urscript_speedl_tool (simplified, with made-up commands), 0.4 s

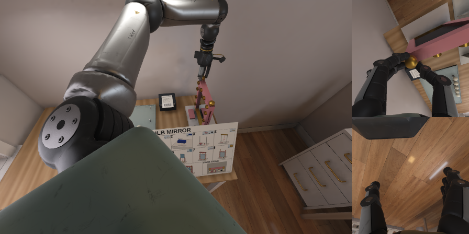R 261 1116 -313, 8 99 -9, 73 1 69, 126, tips 0 -79 143, 23 77 145, 0 78 144, -23 78 145. L 145 464 641, 2 100 5, -40 5 -92, 20, tips 0 20 145, 23 -11 147, 0 -17 146, -23 -88 141. Base. Head 49 53. Camera 1527, 0 80 60, 100 0 0

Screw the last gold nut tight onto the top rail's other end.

right: speedl(in_tool([0.000, 0.000, 0.000, 0.00, 0.00, 0.00]), a=5)
right: rq_move(0)
right: set_thumb([0.000, 0.000, 0.000])
right: set_index([0.000, 0.000, 0.000])
right: set_middle([0.000, 0.000, 0.000])
right: set_ring([0.000, 0.000, 0.000])
left: speedl(in_tool([0.000, 0.001, 0.013, -0.02, 0.01, 0.00]), a=5)
left: rq_move(246)
left: set_thumb([0.000, 0.000, 0.000])
left: set_index([0.000, 0.000, 0.000])
left: set_middle([0.000, 0.000, 0.000])
left: set_ring([0.000, 0.000, 0.000])
set_base([0.000, 0.000, 0.000])
set_head([0.00, 0.00])
